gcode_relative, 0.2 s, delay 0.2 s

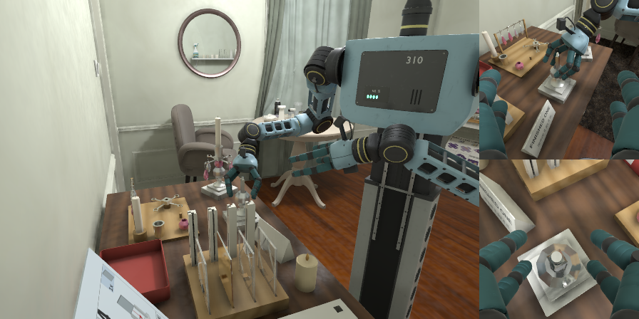R 317 -349 894, 55 39 -74, 58 -82 0, 62, tips 19 -39 131, 19 39 131, -19 39 131, -19 -39 131. L 285 -132 1054, 8 -92 -37, -100 -9 0, 112, tips 19 66 131, 19 -66 131, -19 -66 131, -19 66 131. Base. Camera 926 262 1306, -66 -68 -32, -71 70 0

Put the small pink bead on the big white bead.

T1 G91 G1 X-4.6 Y-27.1 Z30.7 A0.3 B-0.3 C-3.4 S53.1
T1 M100 (thumb) 0.0 5.2 0.0
T1 M100 (index) 0.0 -5.4 0.0
T1 M100 (middle) 0.0 -4.6 -0.1
T1 M100 (ring) 0.0 5.3 0.0
